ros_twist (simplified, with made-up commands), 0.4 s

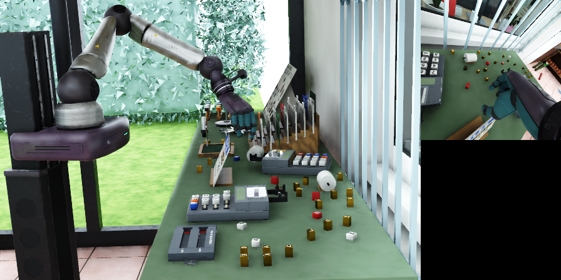R 495 221 160, 6 7 -100, 78 -63 0, 25, tips 15 19 125, 15 75 125, 6 44 74, -10 40 66, -22 39 59. Base. Camera 828 -1436 501, -25 95 -21, 97 25 -5

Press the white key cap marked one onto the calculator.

twist: {linear: {x: 0.089, y: 0.267, z: -0.028}, angular: {x: 0.09, y: -0.05, z: 0.67}}
gripper: {position: 0.025}
thumb: {thumb_x: 0.000, thumb_y: 0.000, thumb_z: 0.000}
index: {index_x: 0.000, index_y: 0.000, index_z: 0.000}
middle: {middle_x: 0.000, middle_y: 0.000, middle_z: 0.000}
ring: {ring_x: 0.000, ring_y: 0.000, ring_z: 0.000}
little: {little_x: 0.000, little_y: 0.000, little_z: 0.000}
cmd_vel: {linear: {x: 0.000, y: 0.000}, angular: {z: 0.000}}
